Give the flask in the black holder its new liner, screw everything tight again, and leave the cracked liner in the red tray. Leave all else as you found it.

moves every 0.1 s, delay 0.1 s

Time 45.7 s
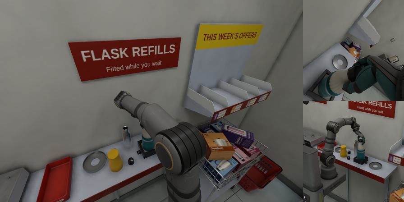C533 R499612364500600500596500530040t513512605i518565605m503565606e519554290

Rt501509499i500494499m500497499
Rt501519496i500487498m500494498
Rt501518496i500488498
Rt501518496i499488498m501493498
R500500500500490500500
R500500500500475500500
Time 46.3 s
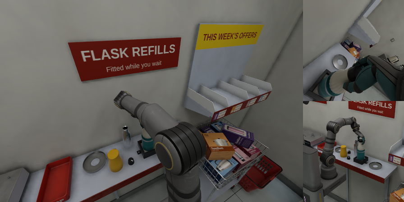C533 R499612364500600500595500530036t513515604i518563605m503563605e519554290

R500499500500457500500
R500499500500442500500
R500499500500433500500
R500500500500428500500t500520496i500486497m500492498
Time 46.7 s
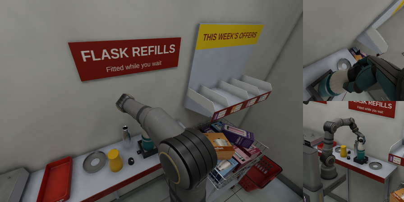C533 R499612364500600499580500560036t513515604i517564605m504563605e521552281

R500500500501427501500t500522495i500484497m500491498
R500499500501428501500t500524493i500483496m500490497
R501499501501430501500
R501499501501433501500
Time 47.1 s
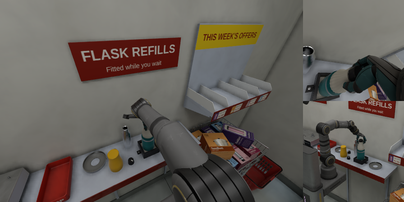C533 R498612364500600498517501598035t513515604i518563605m503563605e525551267

R501500502501433501500t501524494
R501500502501431501500
R500500502501428501500
R500499502502426501500
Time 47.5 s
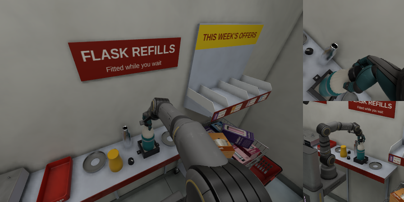C533 R499612364500600498450502587035t513515604i518563605m503563605e530551268

R499499502502424501500
R499499502501423501500
R499499501501424501500
R500499501500431501500
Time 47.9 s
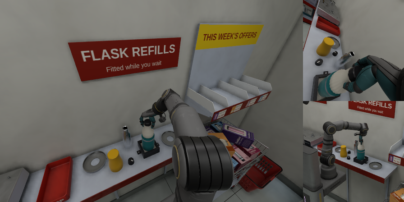C533 R499612364501600500404501528035t513515604i518563605m503563605e525552283

R500499500500441501500
R501496500499460501500
R500492500499477500500
R500489500
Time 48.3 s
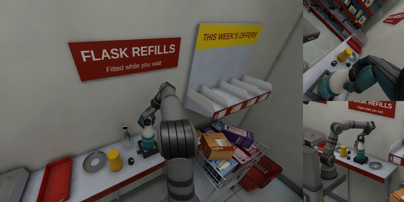C533 R499612364500600501407501463035t512515604i519562605m503563605e518558299

R500488500
R500491500
hold
hold
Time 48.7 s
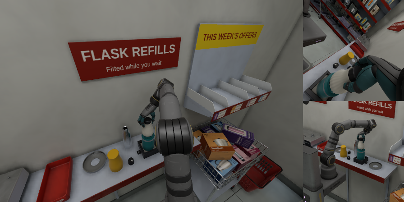C533 R499608364500600500411500455035t512515604i519562605m503563605e518559301

hold
hold
R501486500
R502472501500501500500
R509455503500504501500
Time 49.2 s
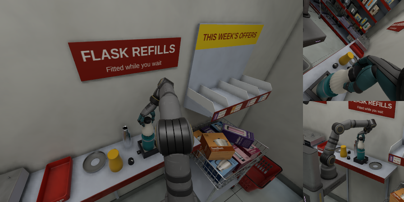C533 R499607364500600500410500455035t512515604i519562605m503563605e518559301

R520448505500509500500
R540460510500522500500
R560481514500535500500t503525493i498484496
R574500517500546500500e516494490
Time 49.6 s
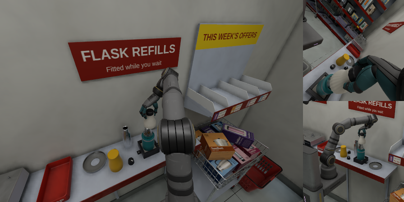C533 R503594365500600500407500463035t512515604i519562605m503563605e520559301

R582512518500551500500
R583517519500553500500
R583521519500554500500
R582525519500554500500
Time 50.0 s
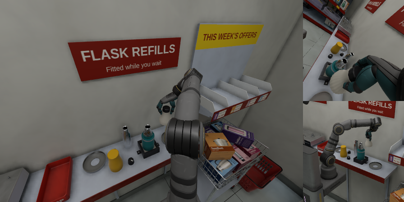C533 R526595371500600500401500511035t513515604i517563605m503562605e525557299

R579531518500554500500
R574541516500554499500
R566551515500554499500
R553563512500553499500
